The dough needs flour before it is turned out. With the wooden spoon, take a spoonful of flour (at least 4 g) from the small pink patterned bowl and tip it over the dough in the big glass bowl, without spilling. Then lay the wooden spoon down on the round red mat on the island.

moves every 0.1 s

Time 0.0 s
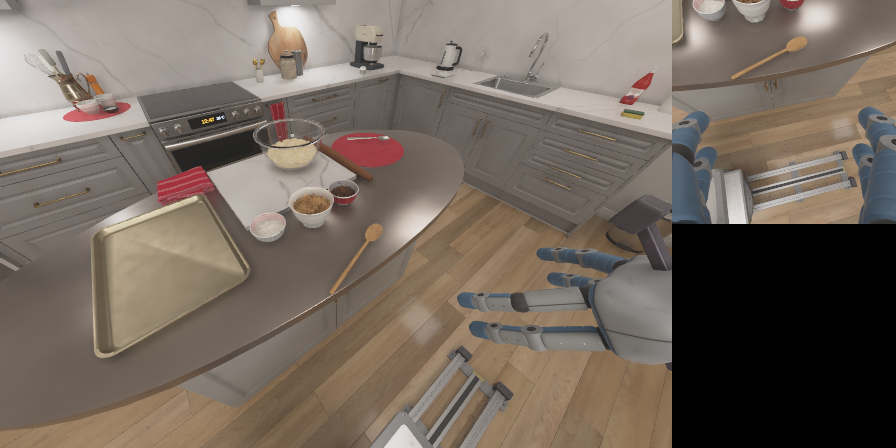C546 R560567283476578557590496543126t518426647i518574647m482574647r482426647e530472177 E552545

hold
B501500502
B504500507
B509500513
B514500520
B518499528
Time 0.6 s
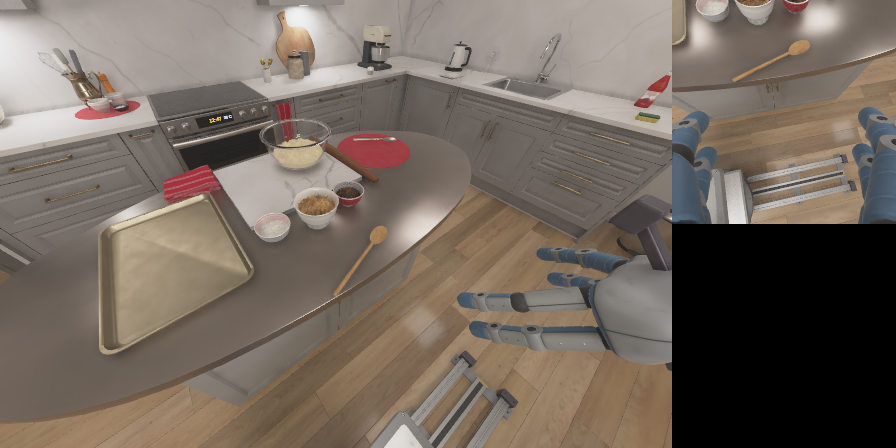C546 R560567283476578557590496543126t518426647i518574647m482574647r482426647e530472177 E552545

B522498535
B527498541
B533497546
B538495552
B542493557
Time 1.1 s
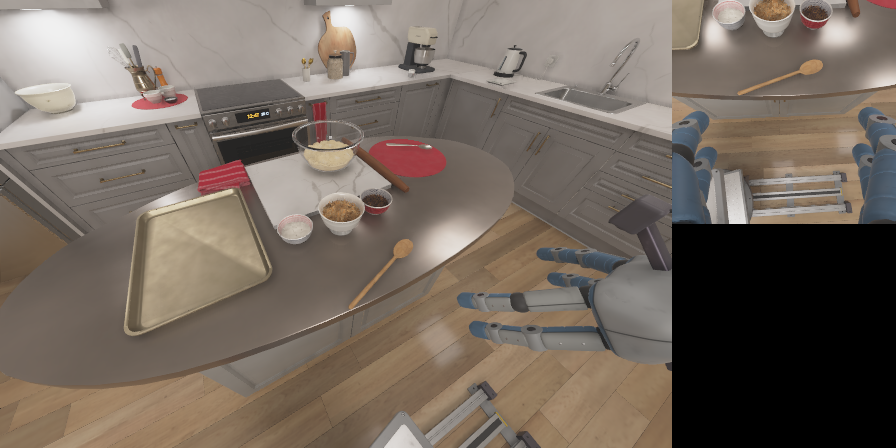C546 R560567283476578557590496543126t518426647i518574647m482574647r482426647e530472177 E552545

B546490562
B550487567
B554483571
B557479575
B560475578
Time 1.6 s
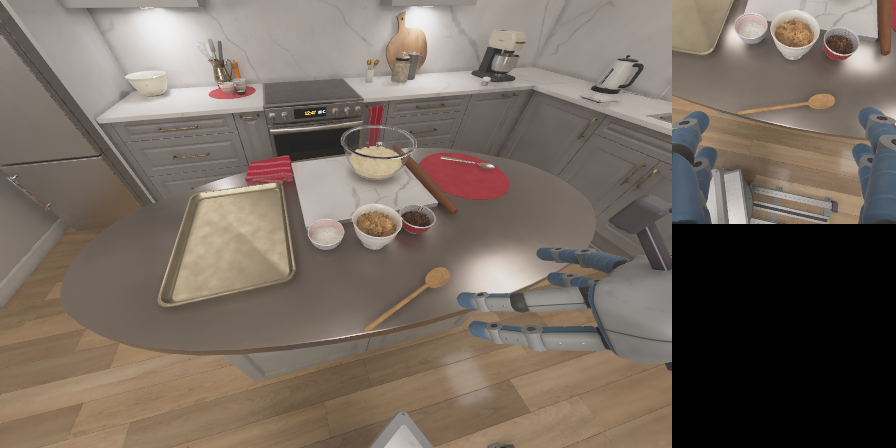C546 R560567283476578557590496543126t518426647i518574647m482574647r482426647e530472177 E552545

B561469581
B561464582
B561460584
B559455585
B557451585
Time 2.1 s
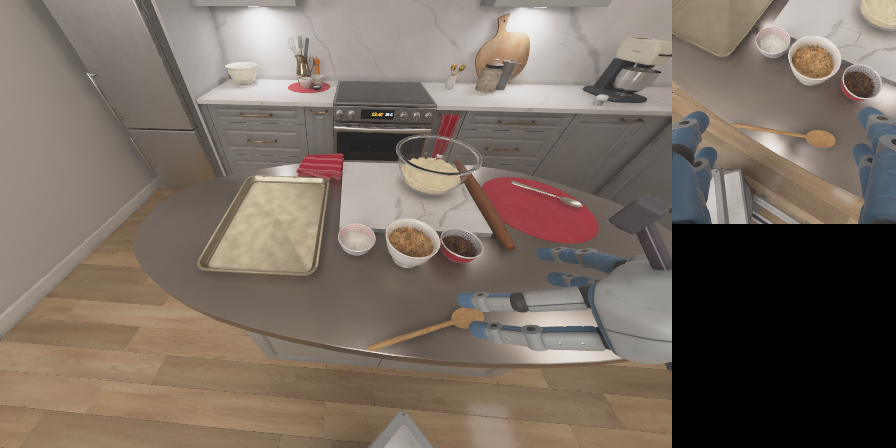C546 R560567283476578557590496543126t518426647i518574647m482574647r482426647e530472177 E552545

B553449585
B549446584
B544444583
B539443581
B533444578
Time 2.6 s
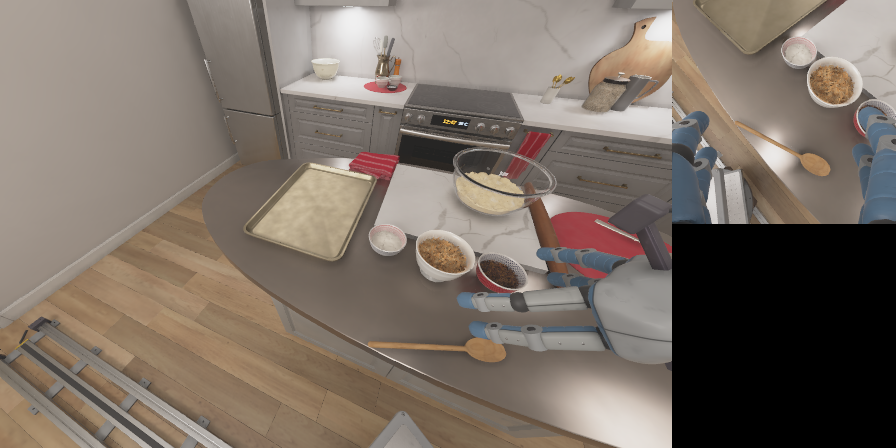C546 R560567283476578557590496543126t518426647i518574647m482574647r482426647e530472177 E552545

B528446575
B524448571
B519451568
B515455563
B511459558
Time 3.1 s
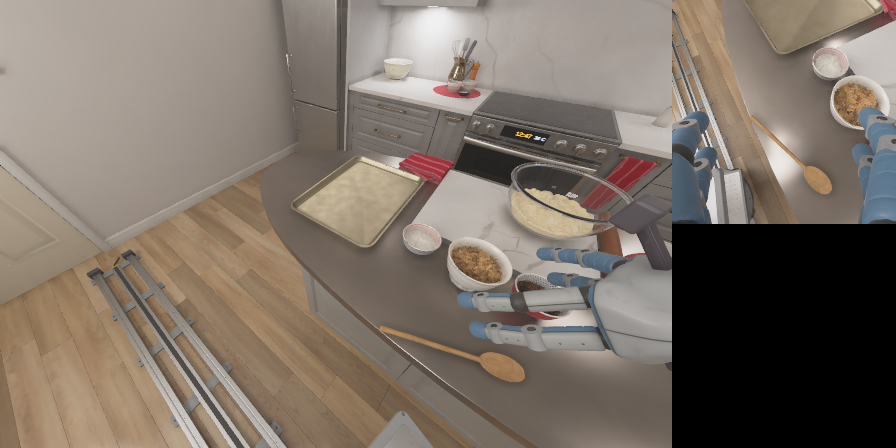C546 R560567283476578557590496543126t518426647i518574647m482574647r482426647e530472177 E552545

B508463553
B506467547
B504472541
B502477535
B501482529
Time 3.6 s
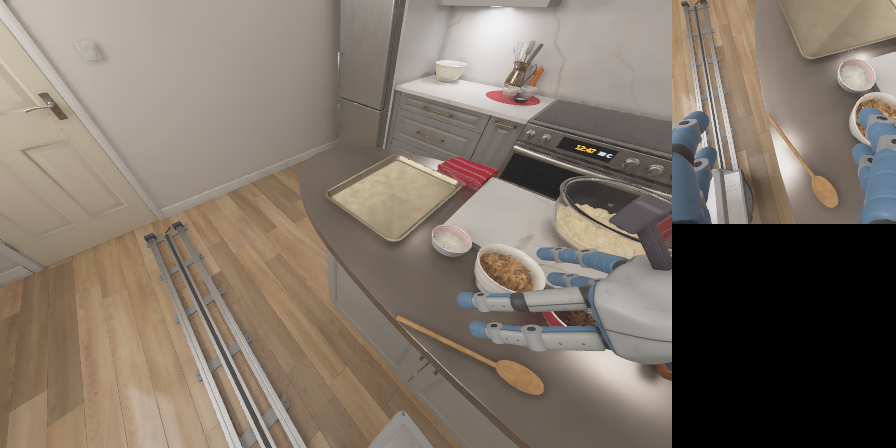C546 R560567283476578557590496543126t518426647i518574647m482574647r482426647e530472177 E552545

B501486522
B500491515
B500495507
hold
hold
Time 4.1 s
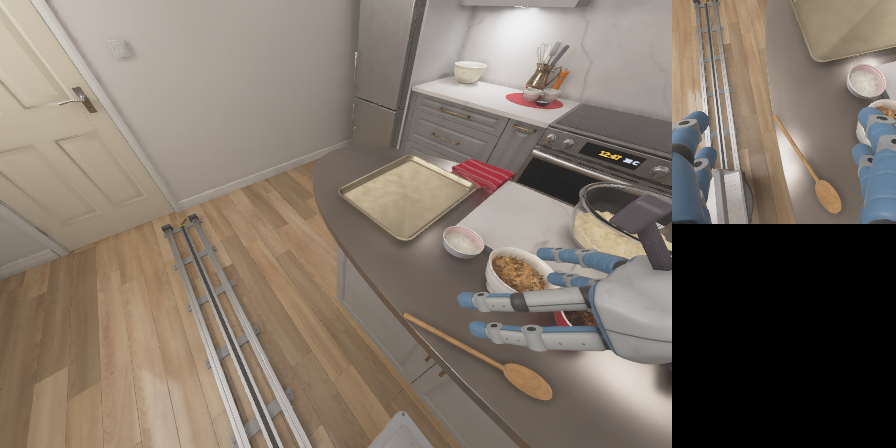C546 R560567283476578557590496543126t518426647i518574647m482574647r482426647e530472177 E552545

hold
hold
hold
E498500
E483498
E456495
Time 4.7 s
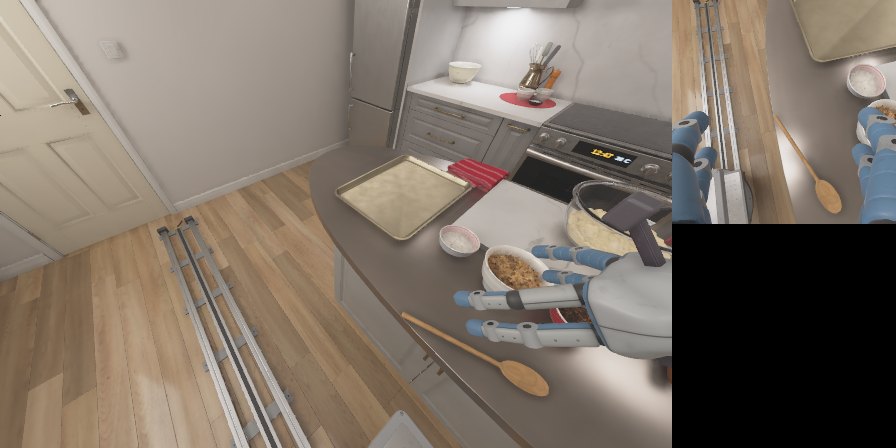C546 R558567285474578556589496546126t518426647i518574647m482574647r482426647e531472178 E550545

E422490
E391487
E370484
E362483
E368484
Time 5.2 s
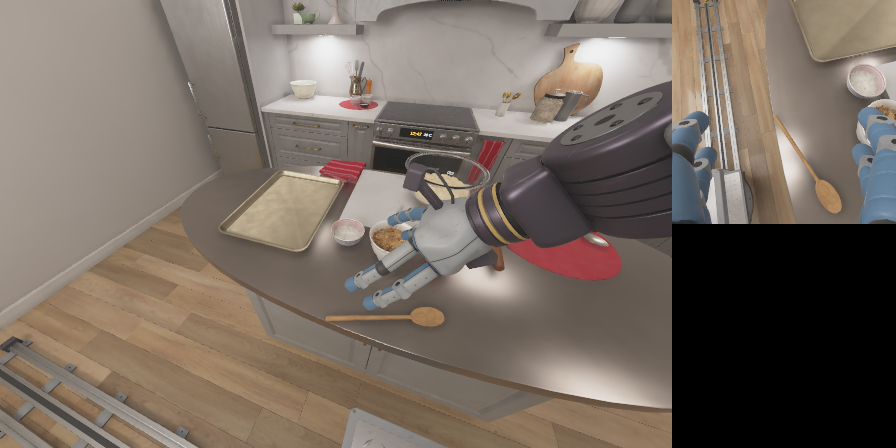C542 R514569306446578531546496588126t518426647i518574647m482574647r482426647e554474203 E515541

E387486
E419490
hold
hold
hold
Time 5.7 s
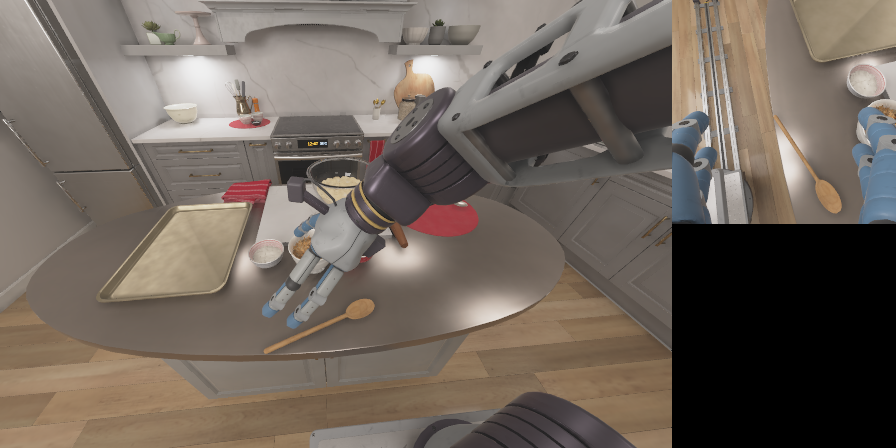C539 R486570305439578511513496599126t518426647i518574647m482574647r482426647e558475222 E495538

hold
hold
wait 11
R499502501500499498500t500503500i500498500m500498500r500502500
R498504501501497496500t500506500i500494500m500494500r500506500
R496506502501494494500t500509500i500491500m500491500r500509500
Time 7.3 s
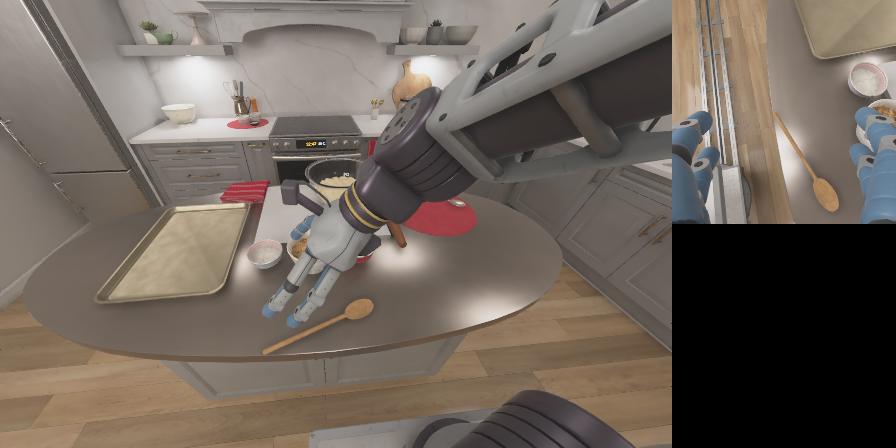C539 R485571305442581510510495599123t518431647i518569647m482569647r482431647e558475224 E495538

R495508503501492491500t500510500i500490500m500490500r500510500
R494509505502491488500t500509500i500489500m500489500r500511500
R493507504503490487500t500507500i500489500m500489500r500511500
R492504504504489487500t500505500i500489500m500489500r500511500
R492502504504488487500t500505500i500489500m500489500r500511500
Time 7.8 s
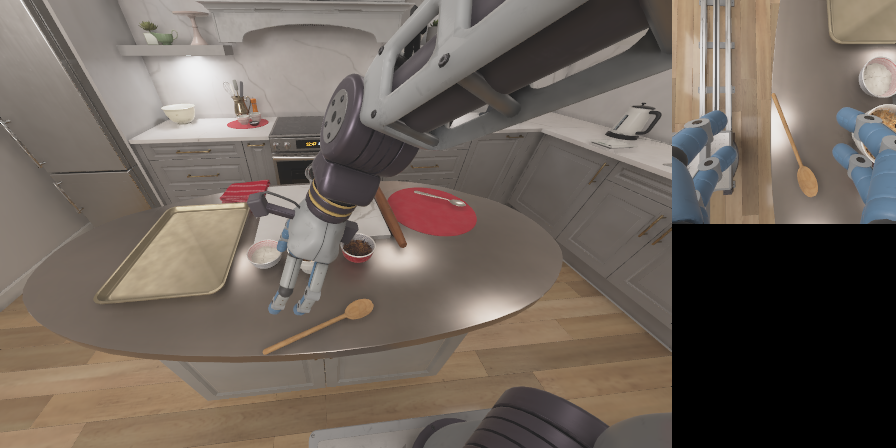C539 R482575307460591505489490599094t518443647i518553647m482553647r482447647e555473235 E495538

R493502504504489487500t500506499i500489499m500489499r500511499
R493505504504490488500t500507500i500489495m500489495r500511495
R494514503505491490500t500508500i500489491m500489491r500511491
R494525503504492492500t500509499i500489487m500489487r500511487
R496537502503494494500t500509495i500490488m500490488r500510488
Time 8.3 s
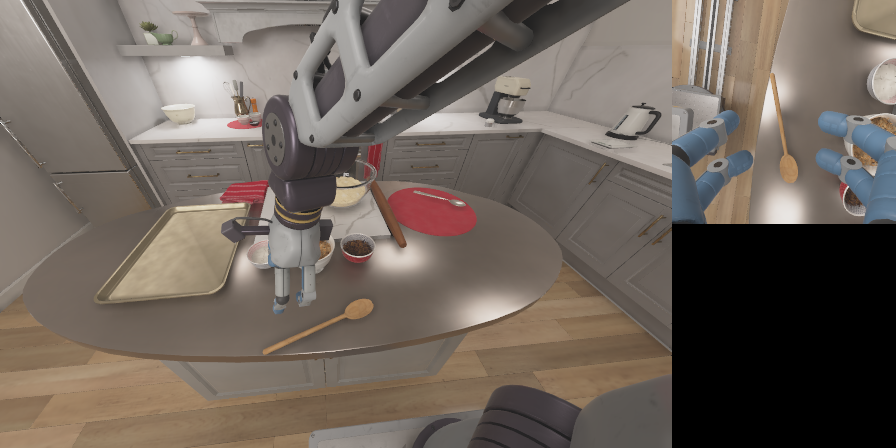C539 R479583309477597506470487595063t518455646i518535636m482535636r482465636e549472245 E495538

R497545502503495495500t500509491i500490492m500490492r500510492
R498549500503496496500t500509488i500490496m500490496r500510496
R498551501502497497500t500509488i500497499m500497499r500503499
R498551501502497497500t500510493i500497500m500497500r500503500
R498551501503496496500t500508496i500497500m500497500r500503500
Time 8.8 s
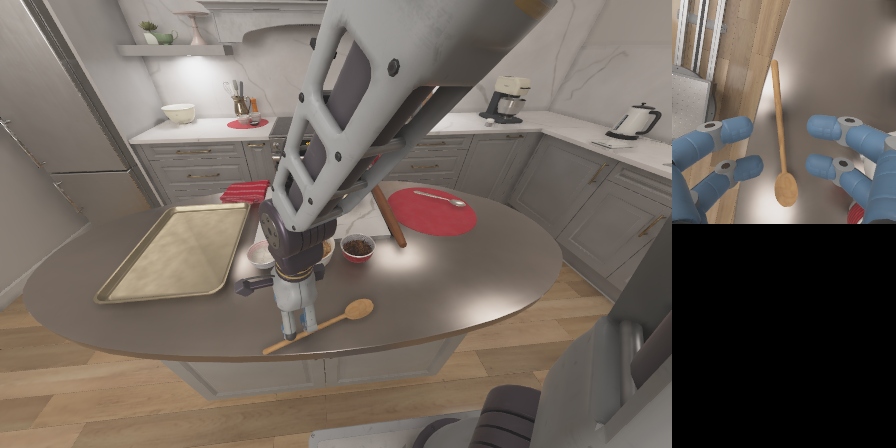C539 R478610310484598509463485592039t518470631i518526631m482526631r482474631e532474262 E495538

R498546500503496497500t500507499i500497500m500497500r500503500
R498539500502497498500t500499502i500499500m500499500r500501500
R499528500501498498500t500504500i500499500m500499500r500501500
R500518500
R500508500t500504499
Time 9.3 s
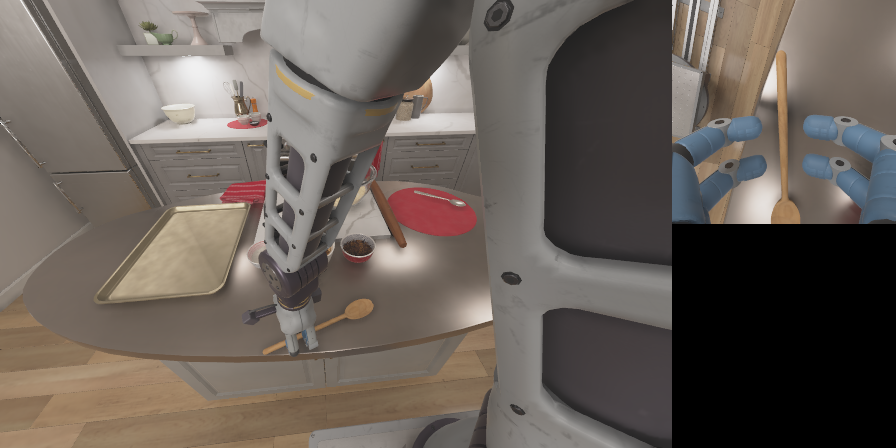C539 R478626310487599511458485590031t518476631i518523631m482523631r482477631e517480275 E495538

R500503500
hold
hold
R501504502499500498500
R501510504497500496500
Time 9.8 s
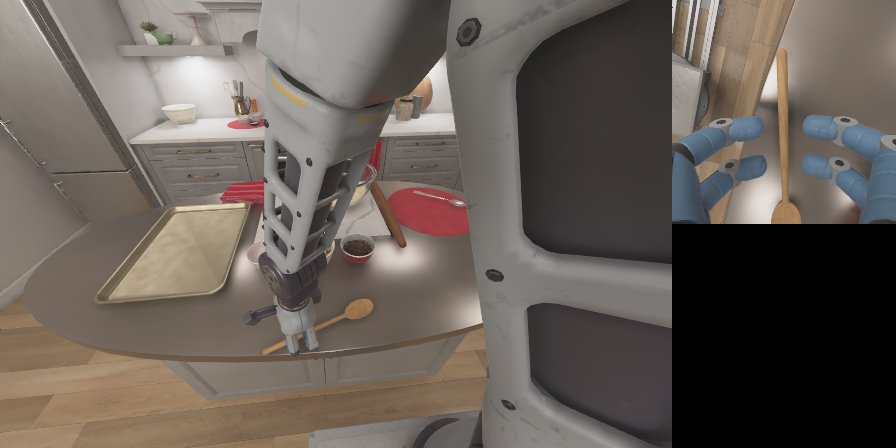C539 R478628311489599510458486590030t518477631i518523631m482523631r482477630e515480276 E495538

R501518506495500494500
R501524507494501492500
R501526507494501493500
R501524505496500495500
R501520503498500498500
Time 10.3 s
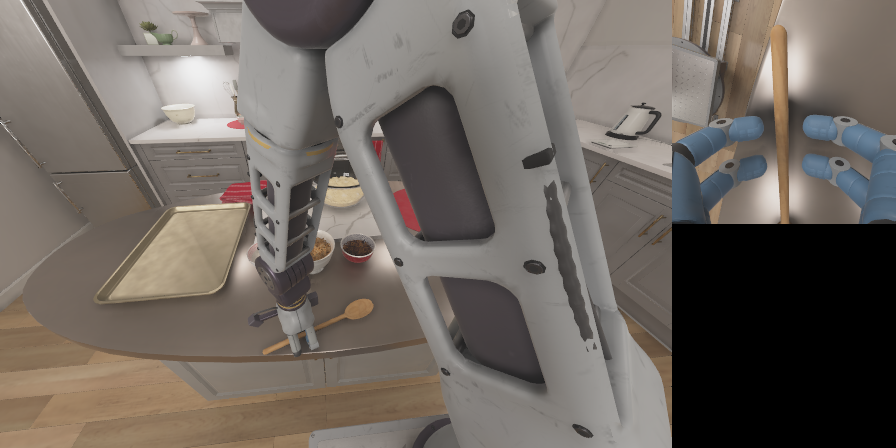C539 R479640313500600501458499591030t518477631i518523631m482523631r482477630e505489288 E495538

R500516501
R500511500500500500500
R500507500
hold
Ri500499501m500499501r500501501
Rt500504501i500496501m500496501r500504501
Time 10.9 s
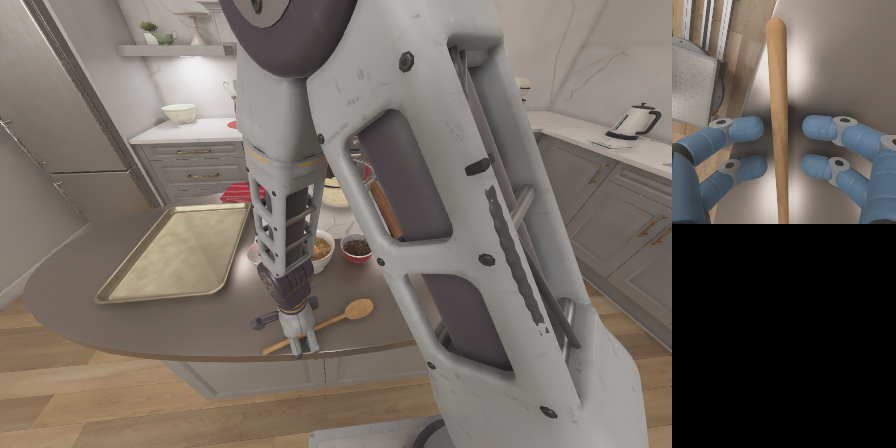C539 R479644314500600500458500591029t518477630i518522630m482522630r482478630e501492291 E495538

hold
Rt500504500i500495500m500495500r500505500
Rt500503500i500495500m500495500r500505500
Rm500495500r500505500
R500503499t500502501i500496501m500496501r500504501
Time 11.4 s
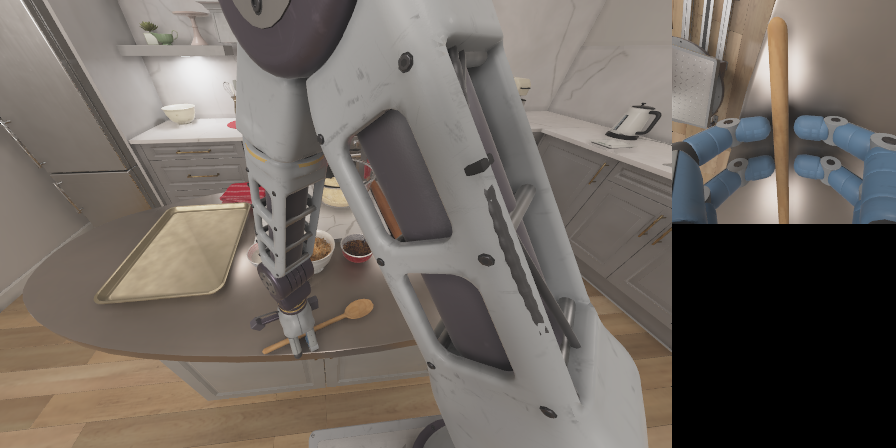C539 R479644314500600500458500591017t518483630i518515630m482515630r482485630e501492291 E495538

Rt500503501i500496501m500496501r500504501
Rt500503501i500496501m500496501r500504501
Rt500504501i500496501m500496501r500504501
Rt500504500i500501500m500501500r500499500
Rt500499500i500499500m500499500r500501500
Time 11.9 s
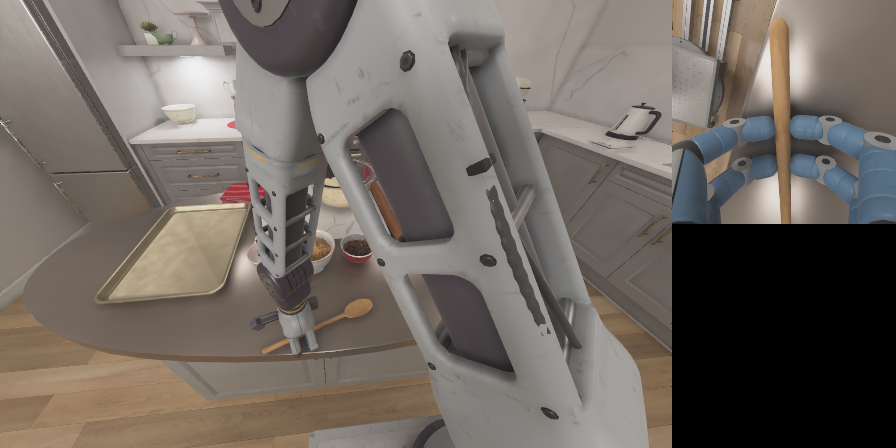C539 R479644314500600500458500591009t518487631i518512631m482512631r482487631e501492291 E495538

Rt500502498i500494497m500494497r500506497
Rt500505497i500488494m500488494r500512494
Rt500509495i500485491m500485491r500516491
Ri500487493m500486492r500515492
Rm500487493
Rr500514493
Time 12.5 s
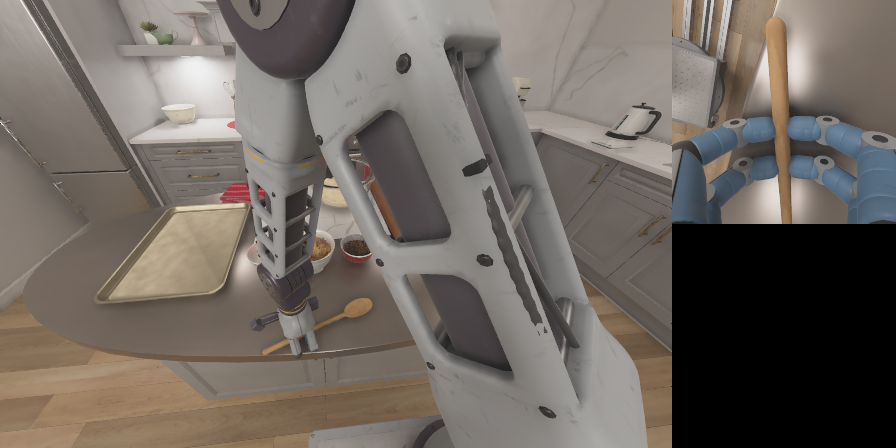C539 R479644313500600500458500591006t518487629i518510629m482510629r482488629e501492291 E495538

hold
E502500
E518502
E547505
E578508
E595510
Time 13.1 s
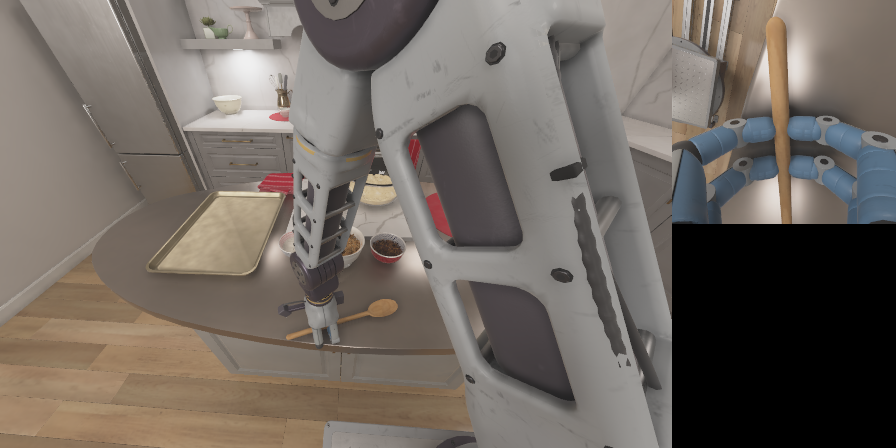C540 R497644316500600500478500597006t518487629i518510629m482510629r482488629e515492290 E507540

E591510
E566507
hold
hold
hold
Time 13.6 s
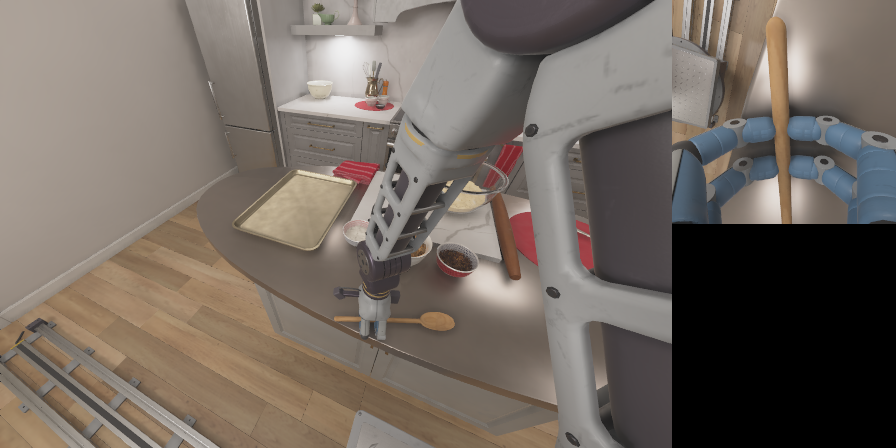C542 R523643314500600500506500600006t518487629i518510629m482510629r482488629e532491284 E523541

hold
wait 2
R500499500
R500495500
R499485501
R497474501500499501500
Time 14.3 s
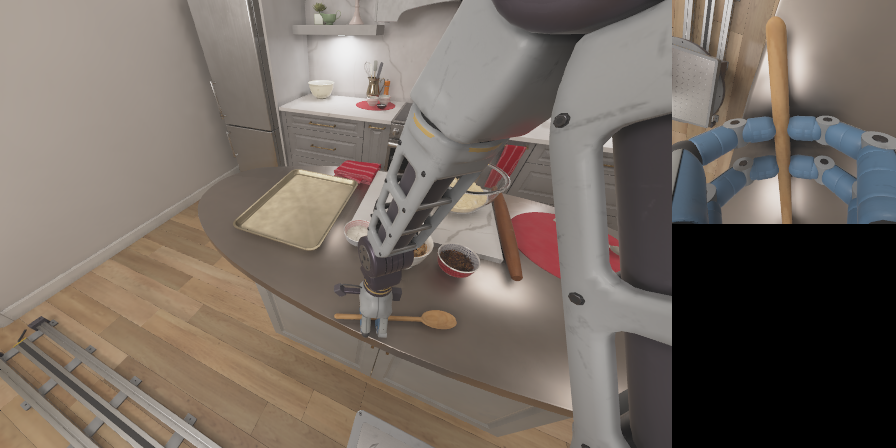C542 R523638314500600500506500600006t518487629i518510629m482511629r482488630e533489281 E523541

R495462501500497501500
R494455502500496501500
R492449503500496502500
R491449503499495502500
R488452503499493503500
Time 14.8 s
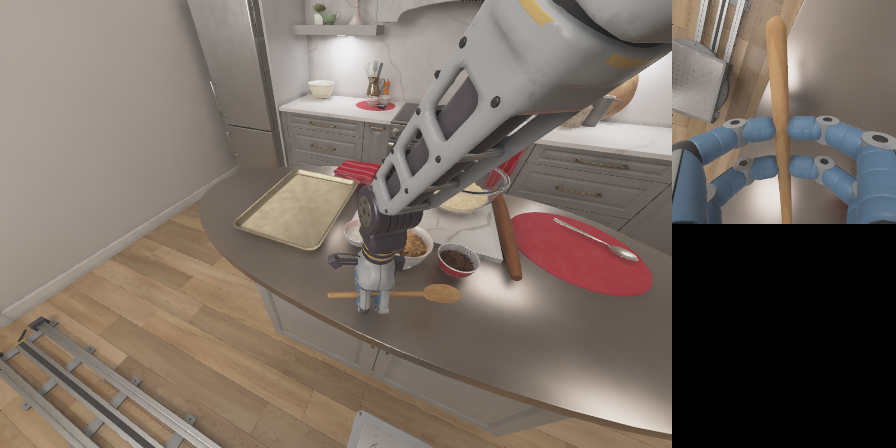C542 R519613315497600500498500600006t518488629i518510629m482510629r482488630e539478261 E523541

R485459505499492503500
R480470507499489505500
R476480509499486506500
R472488510498484507500
R469493510498483507500
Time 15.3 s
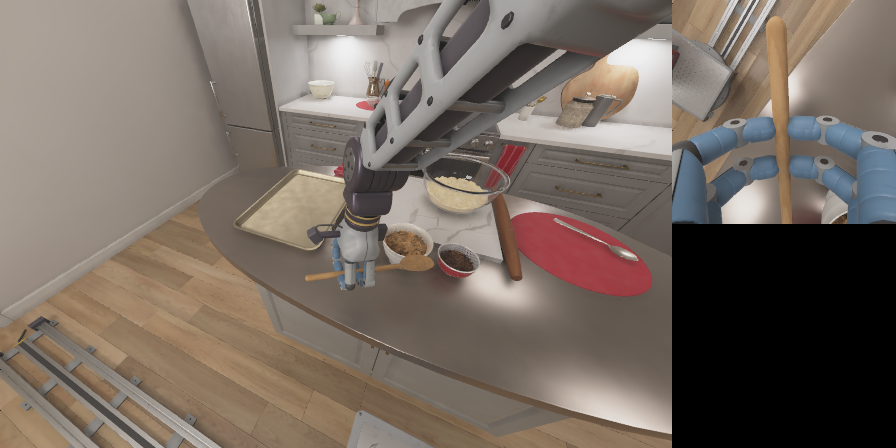C542 R506600319487599496473500596006t518487629i518510629m482510629r482488630e540476255 E523541

R469496511497483507500
R469497510497483507500
R469499511496483508500
R469499511496483508500i500488494r500515491
R469499511496483507500
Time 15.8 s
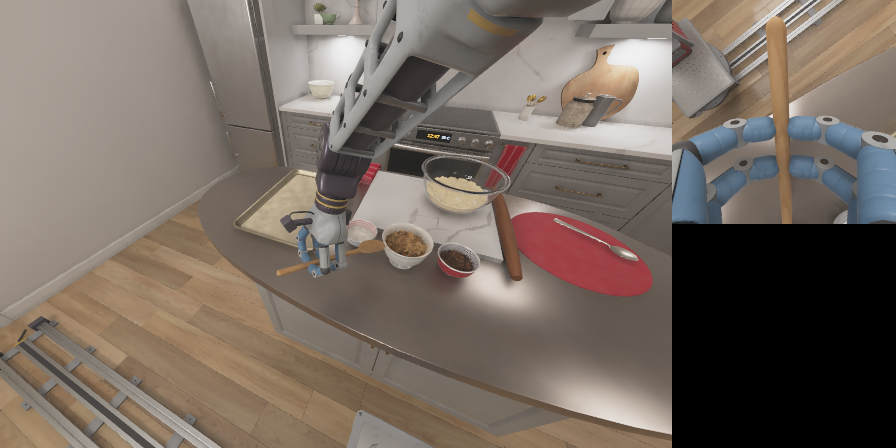C542 R489599325477596484444501583006t518488629i518510629m482511629r482489630e534481265 E523541

R468496510495483506500
R471495510495484506500
R475494509496487505500
R482495506497490503500
R488497504498494502500
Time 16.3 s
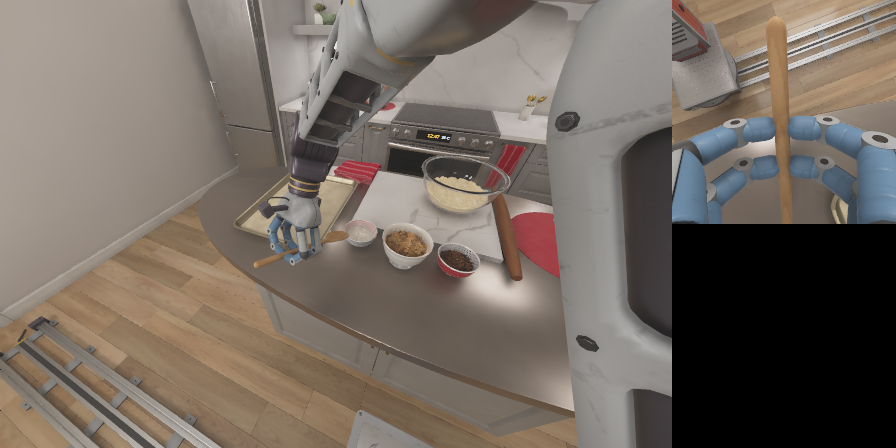C542 R475597329476592471425501567006t518488629i518510629m482511629r482489630e526487275 E523541

R494498502499497502500
hold
hold
hold
R503498503499500501500
R507495507496500503500
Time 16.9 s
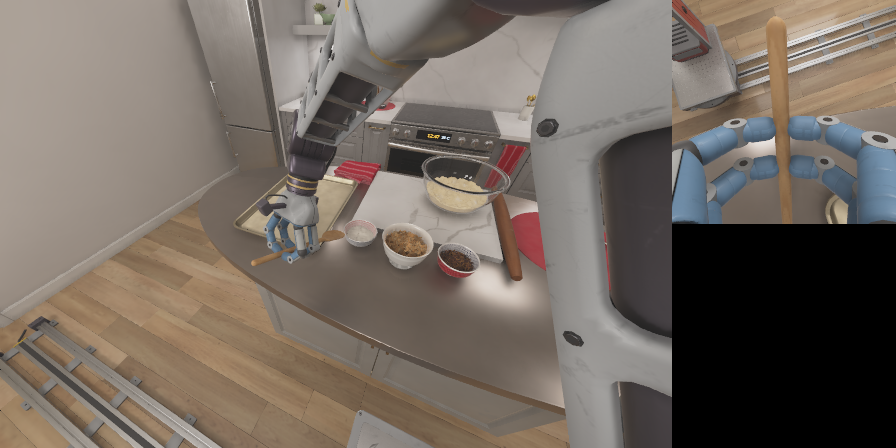C542 R475596329474592469424501565006t518488629i518510629m482511629r482489630e526488277 E523541

R513491514493500506500
R517488519490500509500
R522486524488500510500
R525486528486500511500
R527487530485500512500
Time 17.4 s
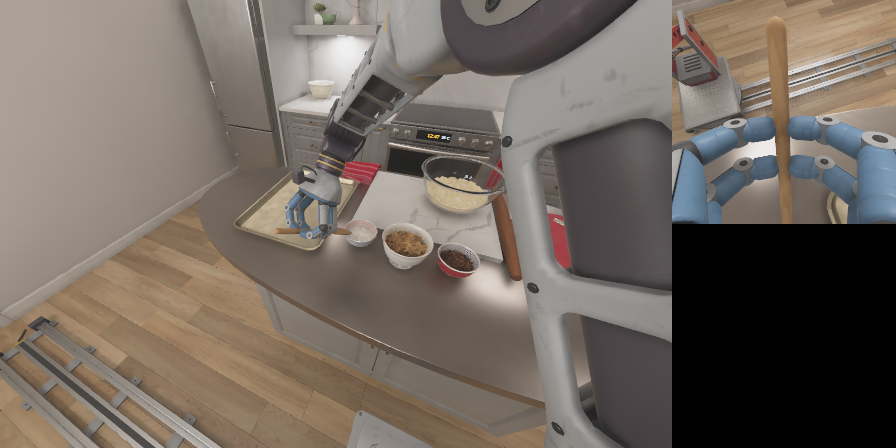C542 R483590338462581455424501565006t518488629i518510629m482511629r482489630e532495289 E523541

R527491530486500512500
R524499527488500511500
R521506524490500508500
R515513518493500505500
R510517512496500503500
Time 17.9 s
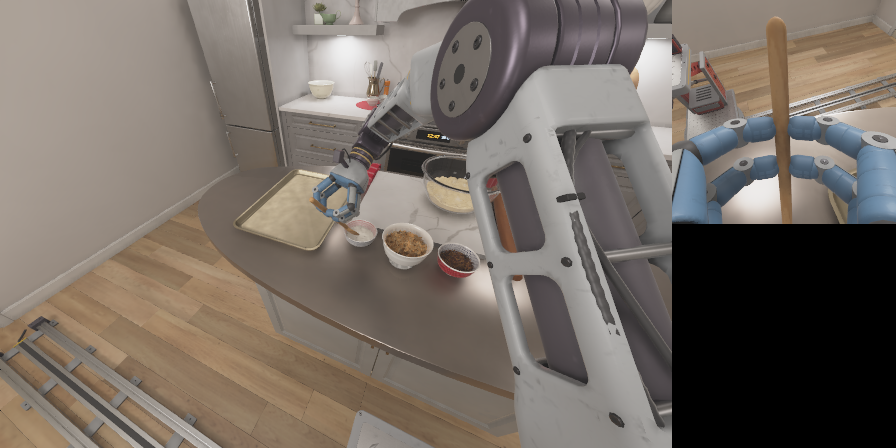C542 R496589353449560439424501565006t518488629i518510629m482511629r482489630e540511306 E523541

R508519509
R508519509
R507517508502500498500
R507515509504501497500
R507512509505501496500
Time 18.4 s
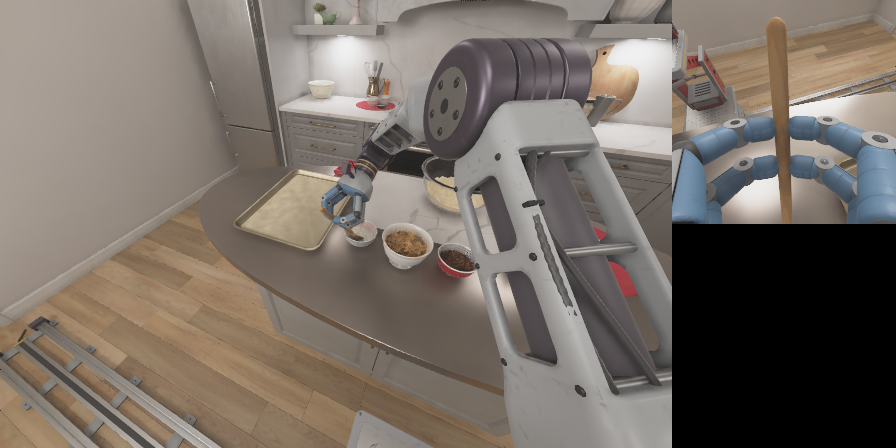C542 R500598357449561440424501565007t518488629i518510629m482511629r482489630e541517311 E523541

R507511508506500495500
R504509504508500493500
R500510500510500492500
R496514496511500490500
R493518492513500489500
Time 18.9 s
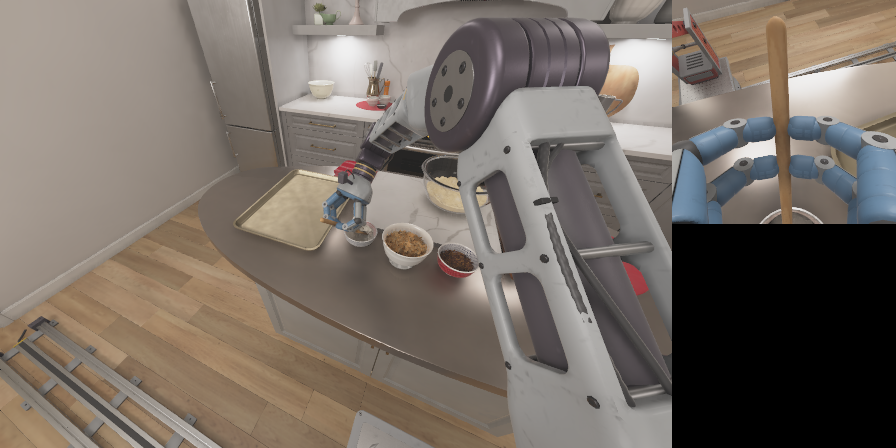C542 R501605359458576450425501566006t518488629i518510629m482511629r482489630e539513308 E523541

R491520489514500488500
R491523488514500488500
R491524490514500488500
R492522491515500488500
R493520491515500487500
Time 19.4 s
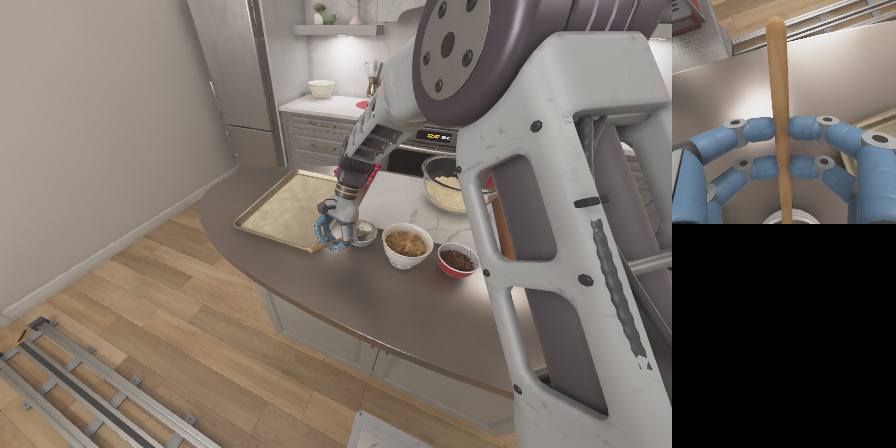C542 R497618354476593472425501566006t518488629i518510629m482511629r482489630e532504298 E523541

R494518491515500487500
R493516492514500488500
R493513492513500489500
R493509492512500490500
R494503493511500491500
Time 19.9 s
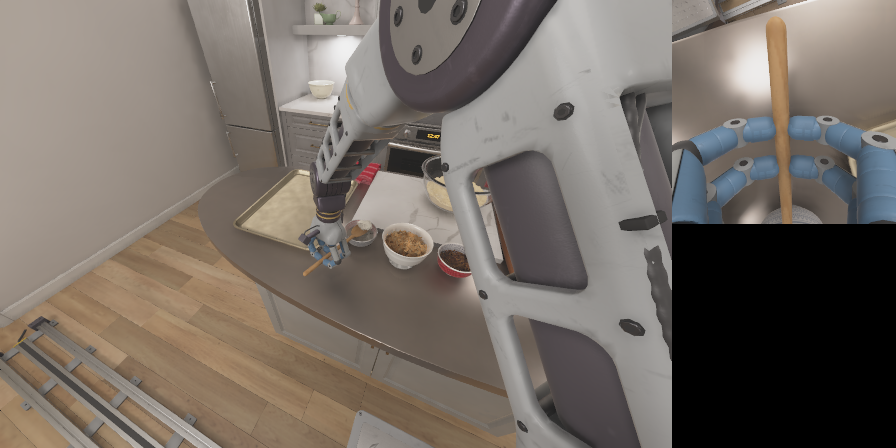C542 R494626351497600496425500566006t518488629i518510629m482511629r482489630e523498290 E523541

R495499494508500493500
R496496495506500495500
R497496496504500496500
R498497498503499498500
R499499499
